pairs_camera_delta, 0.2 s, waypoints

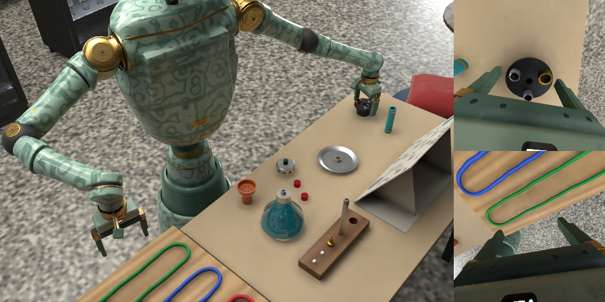R -276 243 1254, 6 74 67, -85 38 -35, 110. L 569 -189 1926, 6 74 67, -36 -62 70, 110. Base. Camera 1213, -6 -74 -67

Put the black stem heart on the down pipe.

R: position x=+0 y=+0 z=+0 | L: position x=+0 y=+0 z=+0 grip=-40
